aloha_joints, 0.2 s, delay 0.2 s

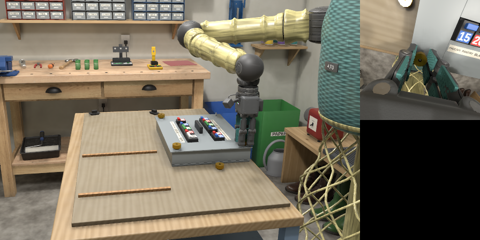R joints 83 38 82 134 -103 -84 107, 479 -32 90, 0 1 -100, -17 -99 -1, 24. Torso joints 746. Base. Camera 1054 1020 528, -30 -90 -31, -95 31 2
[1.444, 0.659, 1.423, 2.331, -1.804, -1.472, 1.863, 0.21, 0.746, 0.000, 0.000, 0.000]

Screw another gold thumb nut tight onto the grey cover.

[1.437, 0.659, 1.429, 2.330, -1.807, -1.479, 2.009, 0.17, 0.747, 0.000, 0.000, 0.000]
